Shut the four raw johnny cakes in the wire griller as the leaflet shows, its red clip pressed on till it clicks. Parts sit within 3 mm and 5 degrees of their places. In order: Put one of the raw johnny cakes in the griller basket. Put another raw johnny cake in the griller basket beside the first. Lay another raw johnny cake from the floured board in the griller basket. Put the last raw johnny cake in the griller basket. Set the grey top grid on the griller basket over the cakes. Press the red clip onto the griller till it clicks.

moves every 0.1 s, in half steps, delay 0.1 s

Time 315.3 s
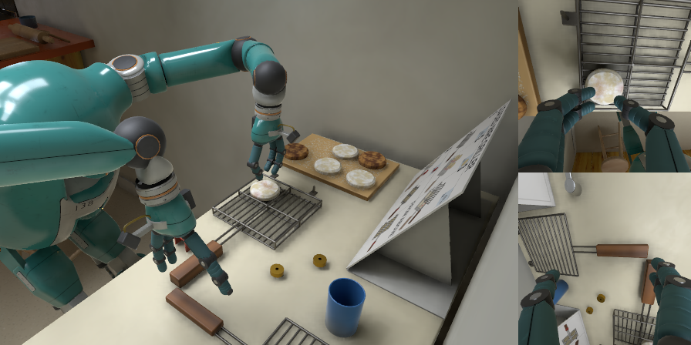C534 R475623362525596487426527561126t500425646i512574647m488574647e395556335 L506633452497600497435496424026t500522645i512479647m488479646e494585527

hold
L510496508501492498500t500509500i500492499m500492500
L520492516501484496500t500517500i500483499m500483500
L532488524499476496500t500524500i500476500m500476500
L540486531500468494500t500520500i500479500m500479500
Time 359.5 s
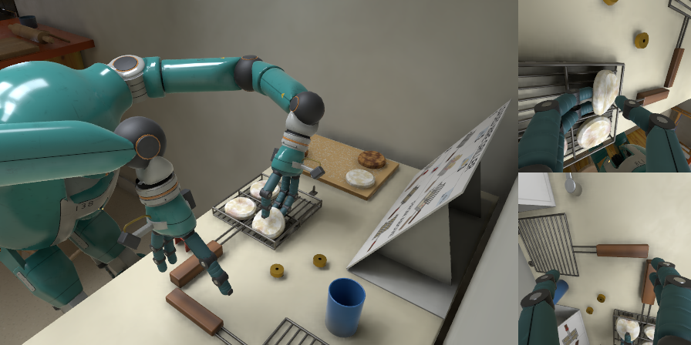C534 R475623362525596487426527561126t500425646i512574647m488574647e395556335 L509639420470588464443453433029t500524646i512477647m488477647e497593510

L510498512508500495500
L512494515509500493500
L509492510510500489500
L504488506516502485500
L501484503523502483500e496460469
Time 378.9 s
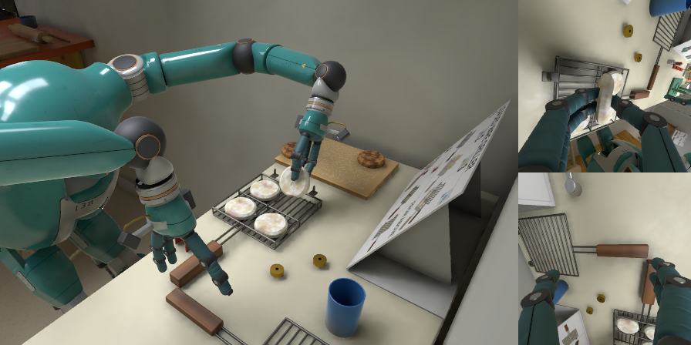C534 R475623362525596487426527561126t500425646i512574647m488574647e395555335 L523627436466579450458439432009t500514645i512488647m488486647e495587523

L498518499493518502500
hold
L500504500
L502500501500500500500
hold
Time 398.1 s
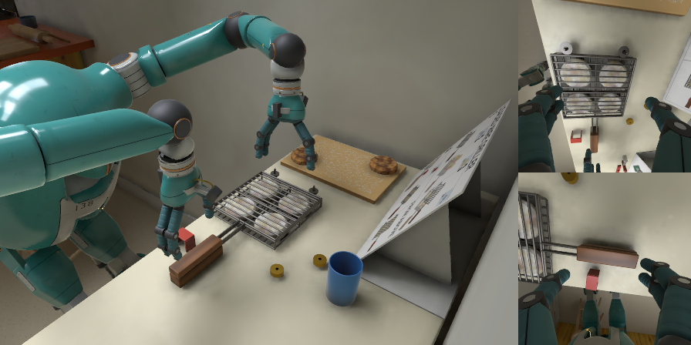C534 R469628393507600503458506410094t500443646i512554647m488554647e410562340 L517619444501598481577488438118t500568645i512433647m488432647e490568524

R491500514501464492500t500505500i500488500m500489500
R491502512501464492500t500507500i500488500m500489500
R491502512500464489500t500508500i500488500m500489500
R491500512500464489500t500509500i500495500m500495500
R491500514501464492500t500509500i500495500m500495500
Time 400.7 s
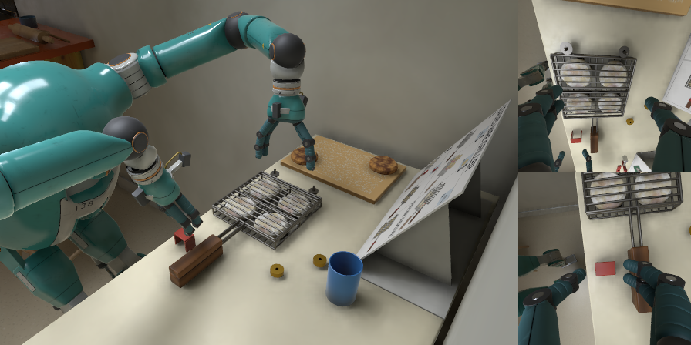C534 R461634406523594525574500433053t500464645i512534647m488535647e403571332 L517619444501598482577488438118t500568645i512433647m488432647e490569524

R500544500
R500532500
R501522498
hold
hold
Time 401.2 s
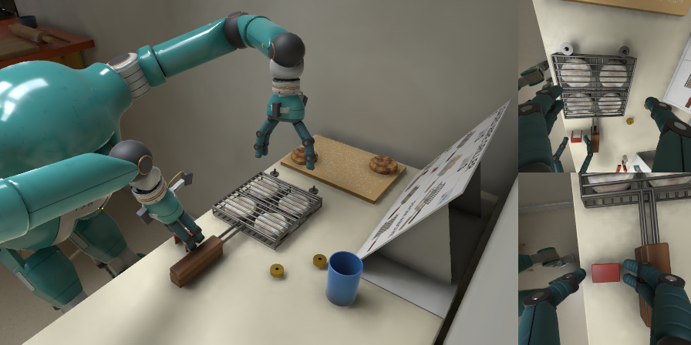C534 R462644406523594525575499433053t500464645i512534647m488534646e405576332 L517619444501598481577488438118t500568645i512433647m488432647e490569524

hold
R500500500m500502500
Rm500501500
Rt500508500i500492500m500492500
Rt500512500i500488500m500488500
Rt500512500i500488500m500488500
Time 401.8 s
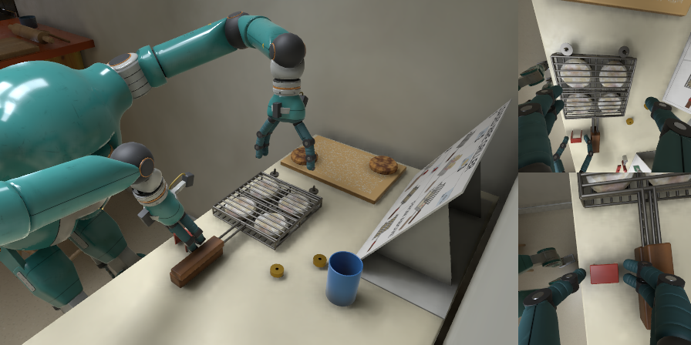C534 R462644406523594525575500433051t500466646i512533647m488534647e405576332 L517619444501598482577488438118t500568645i512433647m488432647e490569524

Rt500505499i500496499m500496499
Rt500520492i500485495m500485495
Rt500536481i500472489m500472489
Rt500544472i500464483m500464483
hold
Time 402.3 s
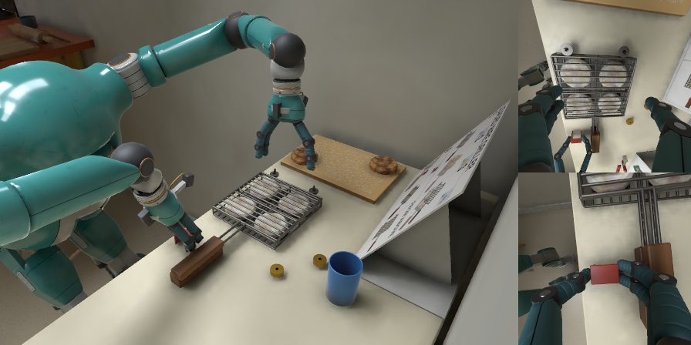C534 R462644406523594526575500433032t500476644i512525646m488525646e405576332 L517619444501598482577488438118t500568645i512433647m488432647e490569524

Ri500463482m500463482
Rt500542474i500462482
hold
hold
R500478500
R501454498
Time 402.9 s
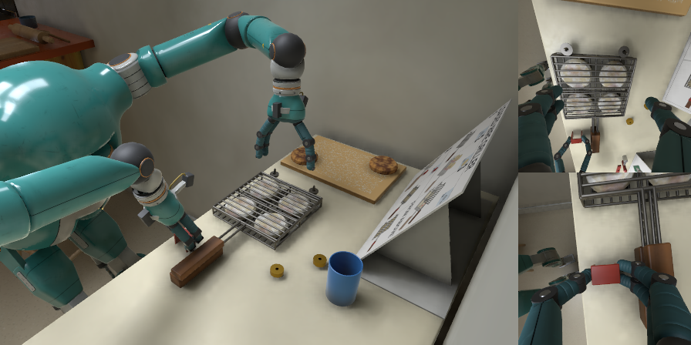C534 R462644406523594526575500433031t500477644i512525646m488525646e405576332 L517619444501598482577488438118t500568645i512433647m488432647e490569524

R506438496
R515438488e492472505
R540460472500496500500e499486504
R561488456500494500500e509506503
R556502456e512514502
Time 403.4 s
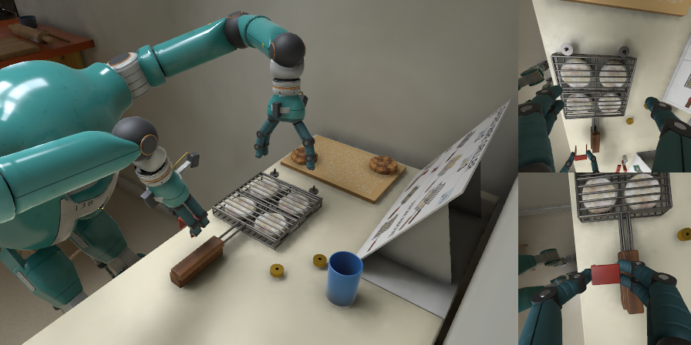C534 R468631402523594526576500435031t500477644i512525646m488525646e403571332 L517618444501598481577488438118t500568645i512433647m488432647e490569524

R541502468500498500500e508510501
R521500484500498500500e506504502
hold
hold
hold
R504510499498504499500
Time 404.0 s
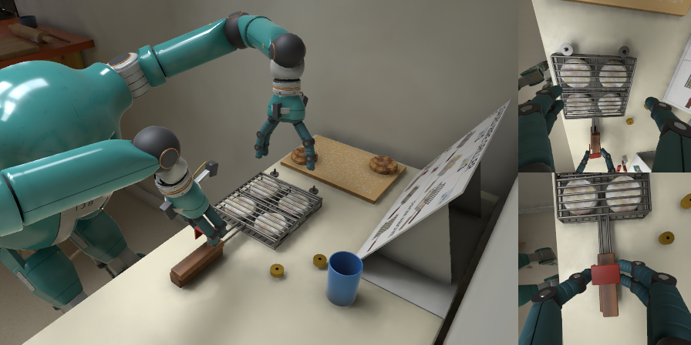C534 R475631396522594527577500436031t500477644i512525646m488525646e405573333 L517619444501598482577488438118t500568645i512433647m488432647e490569524

R509518499498506499500
R506520500
R503516499
R498514499
R497512501
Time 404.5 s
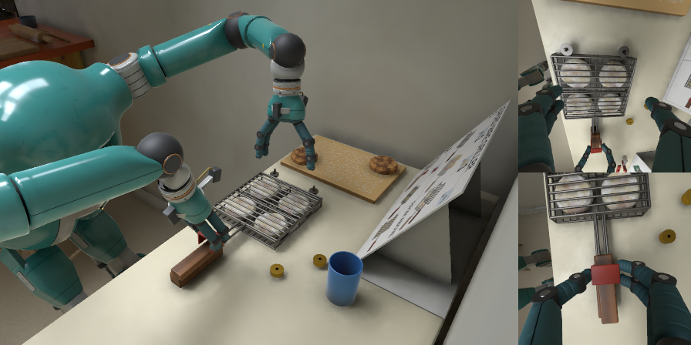C534 R476635396523594525575500434031t500477644i512525646m488525646e406574333 L517619444501598482577488438118t500568645i512433647m488432647e490569524

R494510504500502500500
R491506507
R494502506t500541475m500462482
R497500503
hold
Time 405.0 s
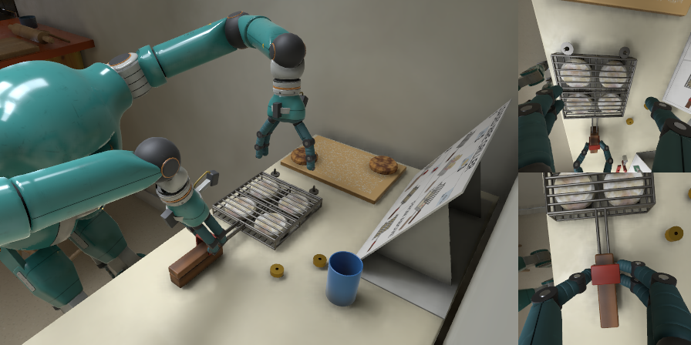C534 R475637397523594525575499433031t500477644i512525646m488525646e406575333 L517619444501598482577488438118t500568645i512433647m488432647e490569524

hold
R501504498502500501500
R501508498
R501516498
R501522498499500502500
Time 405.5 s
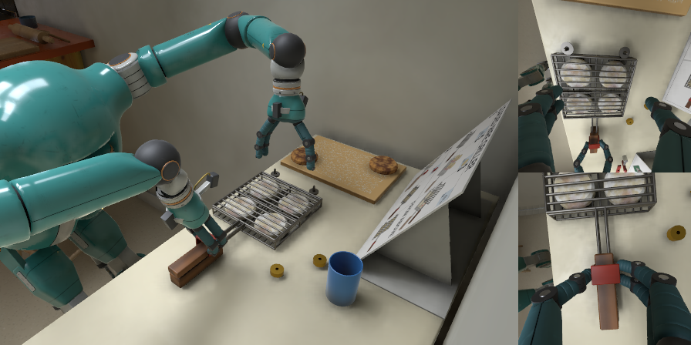C534 R475638397523594526575500433031t500477644i512525646m488525646e406575332 L517619444501598482577488438118t500568645i512433647m488432647e490569524

R500526500
R499526502
R501522503
R501528503
R501534504t500542474i500463483m500463483
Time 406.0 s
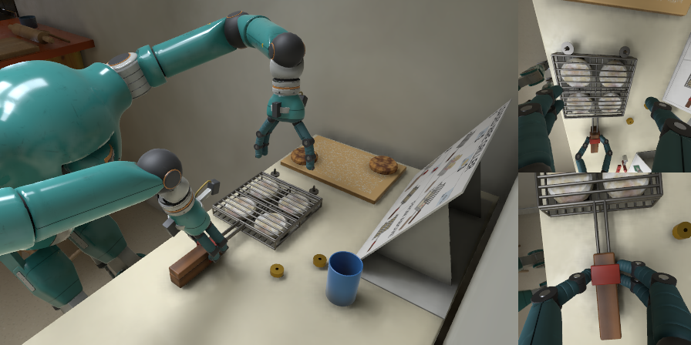C534 R475642397523594525575500433031t500477644i512525646m488525646e407578332 L516618444501598481577488438118t500568645i512433647m488432647e490569524

R501538504
R501532503
R501526503
R499520502e507500505
R499514502
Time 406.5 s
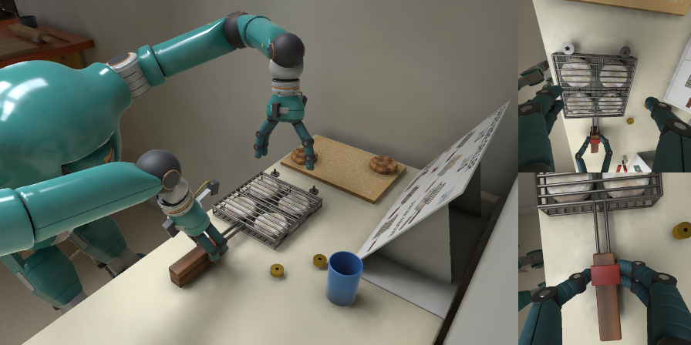C534 R475642396524594525575499433030t500477643i512525646m488525645e407578332 L516619444501598482577488438118t500568645i512433647m488432647e490569524

R499514502
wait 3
Rt500538478i500467486m500467486
R499512502t500534483i500471489m500471489
R499508502t500529487i500476492m500476492
R500502500t500523491i500480494m500480494
R500496500t500518494i500485496m500485496
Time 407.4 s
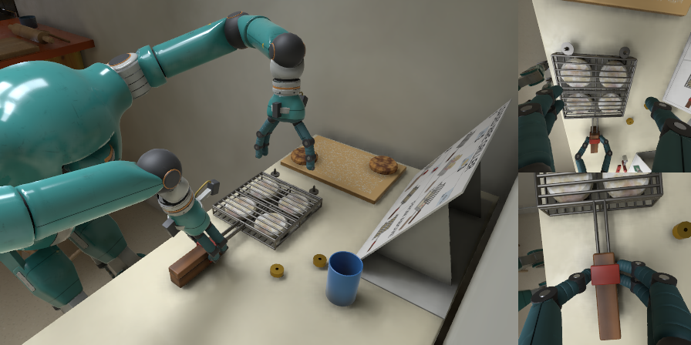C534 R475642396523594525575500433031t500476644i512525646m488525646e407577332 L517619444501598482577488438118t500568645i512433647m488432647e490569524

R500492500t500515496i500488497m500488497
Rt500514496i500489497m500489497
Rt500513496i500490498m500490498
Rt500513496i500491498m500491498
Rt500512496
Rt500509497i500493498m500493498
Rt500503499i500498499m500498499
Rt500499500i500501500m500501500
